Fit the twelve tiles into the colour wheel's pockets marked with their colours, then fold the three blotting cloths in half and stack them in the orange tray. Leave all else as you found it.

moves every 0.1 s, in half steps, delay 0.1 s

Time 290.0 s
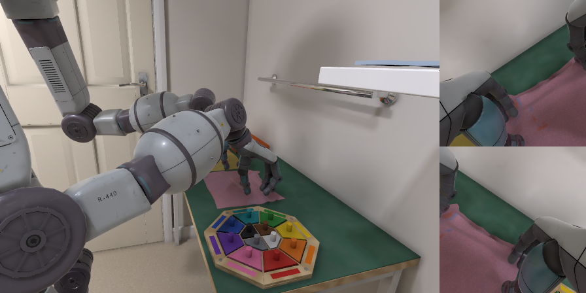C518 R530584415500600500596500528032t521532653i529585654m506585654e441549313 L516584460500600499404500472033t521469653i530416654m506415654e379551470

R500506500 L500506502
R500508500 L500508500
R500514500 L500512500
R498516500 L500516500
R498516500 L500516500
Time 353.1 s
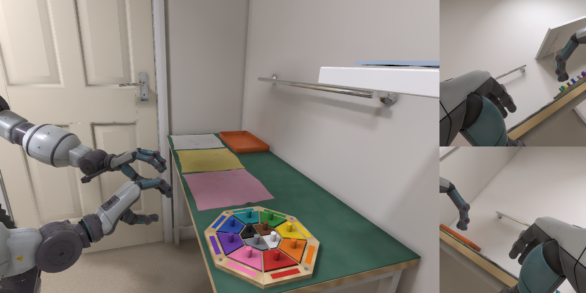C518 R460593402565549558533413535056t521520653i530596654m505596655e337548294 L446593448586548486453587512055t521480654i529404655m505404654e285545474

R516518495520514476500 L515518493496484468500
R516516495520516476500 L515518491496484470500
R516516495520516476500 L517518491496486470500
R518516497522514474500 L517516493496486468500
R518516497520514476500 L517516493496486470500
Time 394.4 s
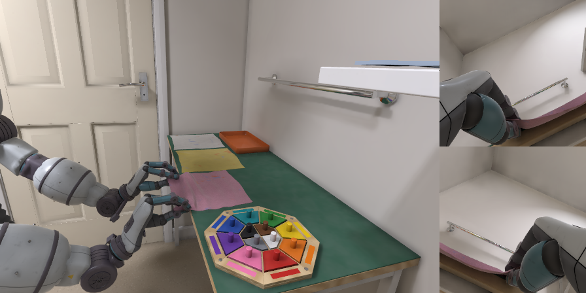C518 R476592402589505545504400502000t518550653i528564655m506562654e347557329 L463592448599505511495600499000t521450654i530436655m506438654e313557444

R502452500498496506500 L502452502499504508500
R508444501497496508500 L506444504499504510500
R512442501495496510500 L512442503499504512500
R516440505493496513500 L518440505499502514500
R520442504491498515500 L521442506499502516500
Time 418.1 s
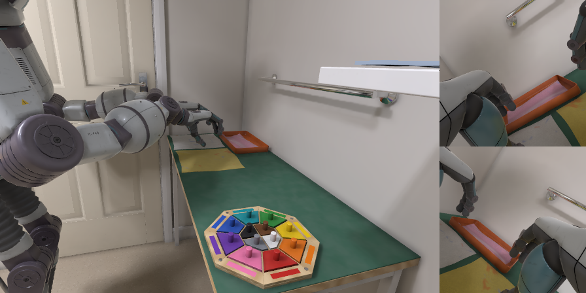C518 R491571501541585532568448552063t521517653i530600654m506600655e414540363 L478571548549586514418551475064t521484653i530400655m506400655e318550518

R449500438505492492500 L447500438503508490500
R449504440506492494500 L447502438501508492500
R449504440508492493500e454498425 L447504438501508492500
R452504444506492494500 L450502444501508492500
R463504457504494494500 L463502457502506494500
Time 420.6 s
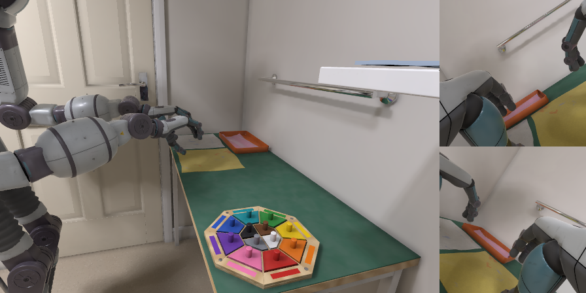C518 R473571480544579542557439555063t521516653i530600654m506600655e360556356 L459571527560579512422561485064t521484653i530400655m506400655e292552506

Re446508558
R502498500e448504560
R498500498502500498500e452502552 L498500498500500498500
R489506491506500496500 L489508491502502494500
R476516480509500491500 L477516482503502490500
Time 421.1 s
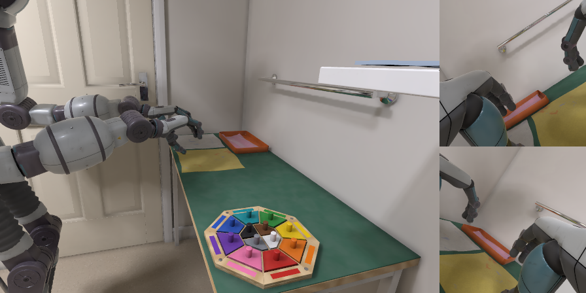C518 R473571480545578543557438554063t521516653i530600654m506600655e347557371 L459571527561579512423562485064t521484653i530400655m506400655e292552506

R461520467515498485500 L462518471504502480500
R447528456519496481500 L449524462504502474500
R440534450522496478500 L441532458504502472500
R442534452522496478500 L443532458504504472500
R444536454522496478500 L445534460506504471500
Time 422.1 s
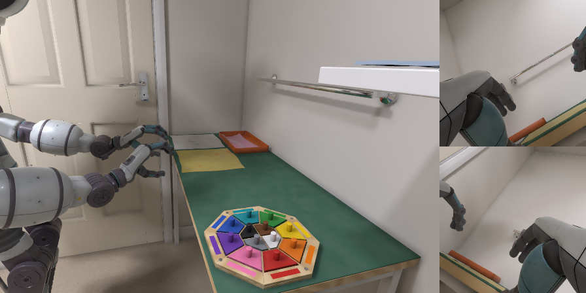C518 R451586462567538564527407527063t521516653i530600654m506600655e344550336 L437585509590541514460591494064t521484653i530400655m506399655e272550483

R498546506518516479500 L502550502504498470500
R500546504518516479500 L502550502506498471500
R500544504518516479500 L502550502506498469500
R500542506516516479500 L502548500504496472500
R500534506513512483500 L504536502502496478500
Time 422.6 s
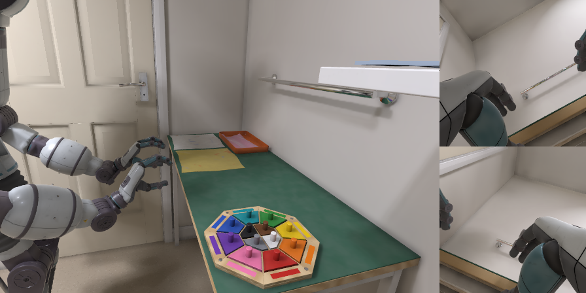C518 R451597462581512557509401507063t521516653i530600654m506600655e346555354 L437597509598512516488599498064t521484653i530400655m506399655e287555481

R500522504507508489500 L504524502503498486500
R500510502504504496500
hold
hold
hold
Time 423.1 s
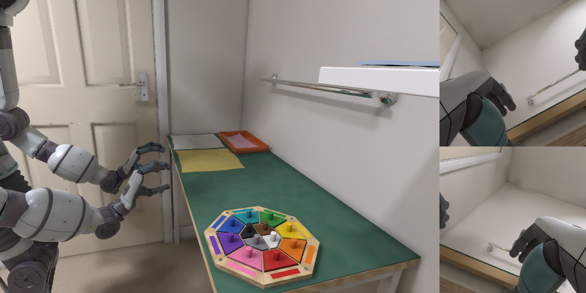C518 R451600463585503553503400502063t521516653i530600654m506600655e350557365 L437600509598503518497600500064t521484653i530400655m506399655e298557481

R502500500 L502502500
R504500502 L506502502
R508500503 L510500503
R516500505 L518500505
R527502508 L527502506
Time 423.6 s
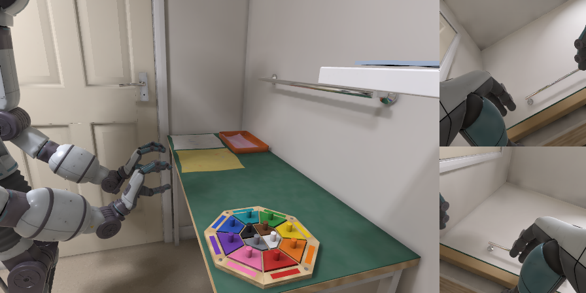C518 R452600463585503553503400502063t521516653i530600654m506600655e350557365 L439601510598503518497600499064t521484653i530400655m506399655e299557481

R535502511 L535502509
R539504511 L541502513
R541502511e537500511 L545500513
R541502511e537498511 L543500513
R541500513 L543502513
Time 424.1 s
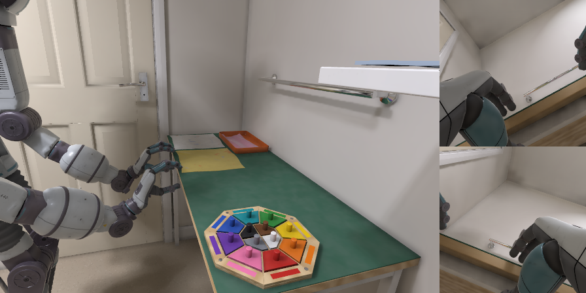C518 R462601466584503553502400502063t521516653i530600654m506600655e358558369 L449601513598503518497600500064t521484653i530400655m506399655e309557484

R541500513 L543500513
R541500513 L543502513
R541500511 L541500513
R535500509 L537500511
R527502508 L531502508
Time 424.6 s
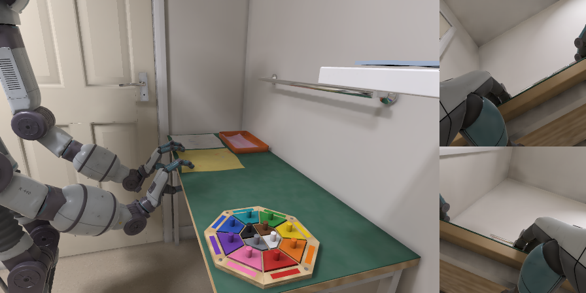C518 R473601469585503553502400502063t521516653i530600654m506600655e367557375 L460601516598503518497600500064t521484653i530400655m506399655e321557487

R514508505 L518504505
R506506504 L508506501
R500506500
L500500500
hold
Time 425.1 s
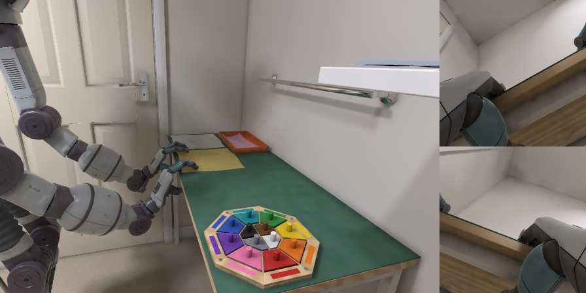C518 R476602470585503553503400502063t521516653i530600654m506600655e371557378 L464602517598503518497600500064t521484653i530400655m506399655e326557488

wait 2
R500502500 L500502500
R500504500 L500506500
R500506500 L500506500
R500506500 L500506500m500501500
R500506500 L500508500
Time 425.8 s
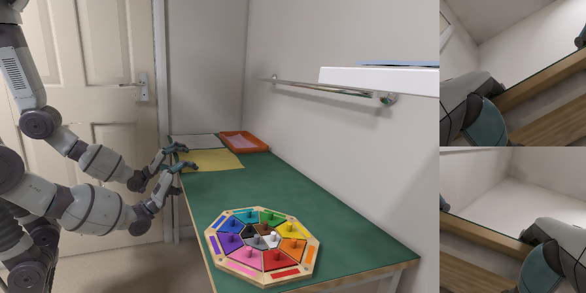C518 R476603470585503553503400502063t521516653i530600654m506600655e371557378 L463603517598503518497600500065t521484653i530399655m506399655e327557488

R500506500 Li500502500
R498504500m500498499 L498506500i500503499
R496504498 L496506498i500504499m500504499
R490504497i500497500m500496499 L490504497i500505499m500505499
R486502495i500496500 L484504495i500506500m500506499
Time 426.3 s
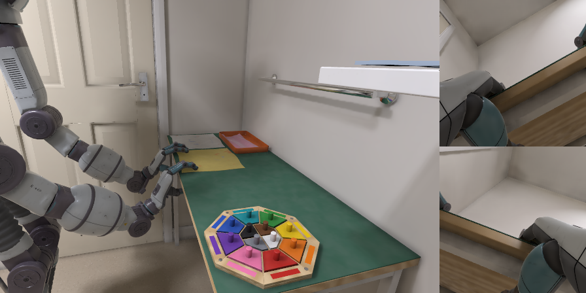C518 R475604470585503553503400502066t521516653i530603654m506603655e371557379 L463603517598503518497600500068t521485653i530397654m506396655e327556488

R482502495m500495499 L479506494i500506500
R479502494i500495500m500494499 L477504494i500507500m500507499
R481502493i500495500m500493499 L477504494i500508500m500508499
R481502493i499494500 L478504496
R482504495m501492499 L478504496i499509499m500509498
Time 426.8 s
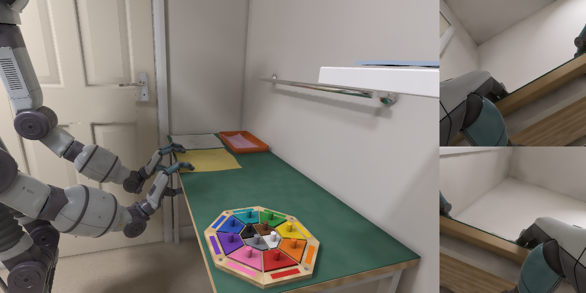C518 R472604469585504553503400502066t521516653i530602655m505603655e368557377 L459603515598504518496600500067t521485653i530397655m506397655e322557487

R480504496 L477504494
R479502494500498500500i500494500m501491498 L477504494m500509498
R479502494i501493500 L478506496i500509499
R479504494m500491498 L478506496m501509498
R479504494m500491498 L478504496i500509500
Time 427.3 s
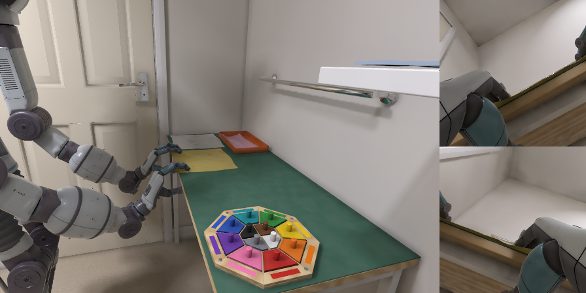C518 R467603468584504554503400502065t521516653i529601655m506602655e364557374 L455603514598504518496600500066t521485653i529399654m505398655e317557486

R479502494m500490498 L475504494i500509500
R479502494 L475506494m500509498
R479504494i500494499 L478506496
R480504496 L478504496
R484504495 L480506496
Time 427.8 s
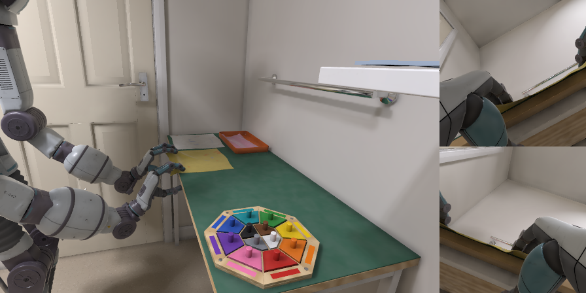C518 R463603467584504554503400502064t521516653i530600655m506601655e361558371 L451602513598503518497600500064t521485653i530400655m506400654e313557485

R488504497m500491497 L486506497
R492504497
Lm500507498
hold
hold
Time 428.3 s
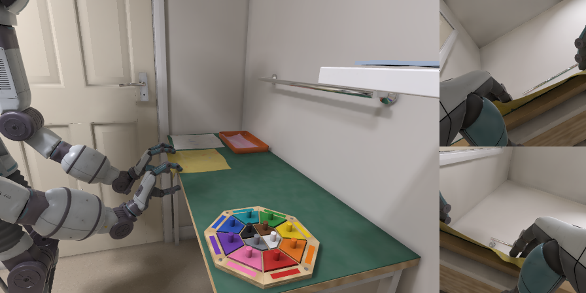C518 R461603466584504554503400502063t521516653i530599654m506600654e359558370 L449602512598503518497600500064t521485653i530400655m506401654e311557484

Ri500497499m501492498 Li500507499
Ri500497500 Lm500506499
Rm501493499
Ri499498500
Rm500493499 Li501506499m500505499
hold
Ri500499500
hold
L494506500
R500502500 L494504500i499505499
R500498500i500499500m500493499 L496500500498498500500m500504498
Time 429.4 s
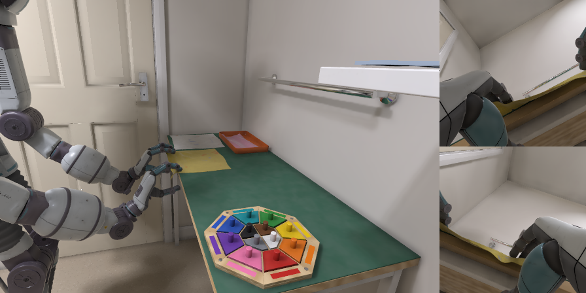C518 R461603466584503554503400502063t521516653i530599654m506600654e359558370 L449602512598503518497600500063t521484653i531401654m506401654e311557484

R504492500498502502500i500500501 L496494502
R506486502i500501500m500495499 L498488502m500503499
R504484502i500502500m500498499 L498484502i500501500m500501500
R502482500m500503500 L498484500i500496501m500497501
R498484498m500506501 L494486498i500495501m500496501
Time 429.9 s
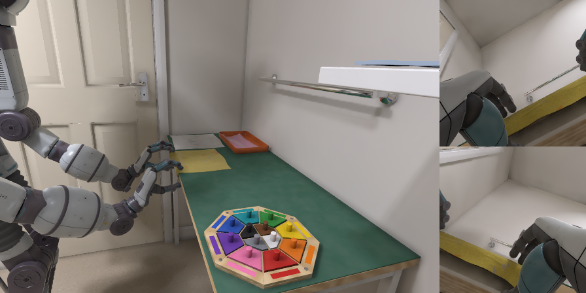C518 R462599466584504553504400503060t521516653i530600655m506594653e357558369 L449599513598503518497600499060t521484653i530405654m506404653e308558483

R494484498 L490488497m500496501
R488488497 L488490497
R484490495m500502500 L484492495i500499500
R482492495 L484492495
R486492495 L486492495
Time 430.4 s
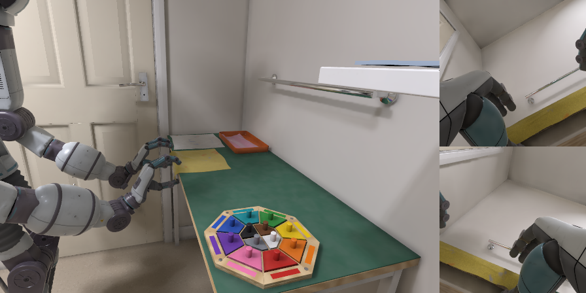C518 R460595466584505553504400503063t521516653i530600655m506600654e354557366 L446596512598504519497600499064t521484653i530400654m506400654e303557482

R490496497 L490496497
R494498498 L494500496
hold
R498502498 L498500500
hold
hold
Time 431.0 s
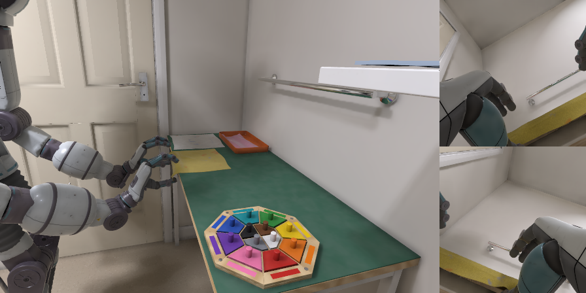C518 R458594465584504553504400503064t521516653i530600655m506601654e351557364 L444594511598503519497600499064t521484653i530400654m506400654e300557481

hold
L500506500
L500510500
L500514498500502502500
L500516498
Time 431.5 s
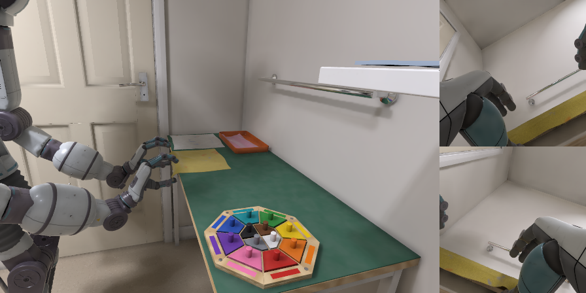C518 R458594465584504553504400503064t521516653i530600655m506601654e351557364 L444595511598503518497600499064t521484653i530400654m506400654e301557482

L504516502
L508514503502500500500
L514510503
L516504505
L518500505
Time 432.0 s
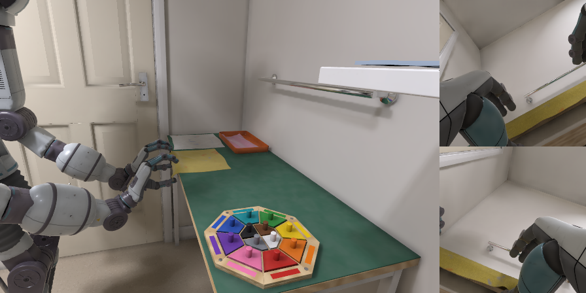C518 R458594465584504553504400503064t521516653i530600655m506601654e351557364 L446599512598503518497600500064t521484653i530400654m506400654e304557483

L516500505
L516496505
L516494505
L510490503
L502486500
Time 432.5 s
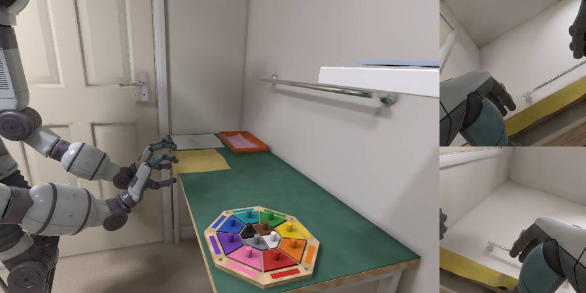C518 R458594465584504553504400503064t521516653i530600655m506601654e351557364 L451597513598504518496600500064t521484653i530400654m506400654e308557484

L496484498
L492484499
L488490497
L484498495
L482500495
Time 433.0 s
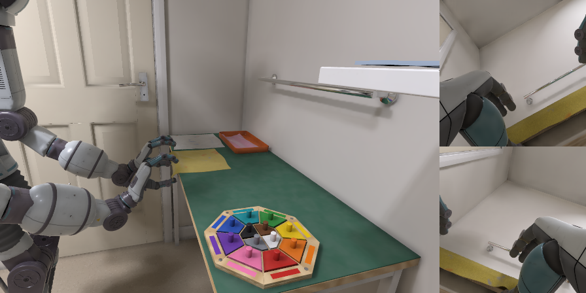C518 R458594465584504553504400503064t521516653i530600655m506601654e351557364 L449594513598504518496600500064t521484653i530400654m506400654e305557483

L484500495
L486500495
L490500497
hold
hold
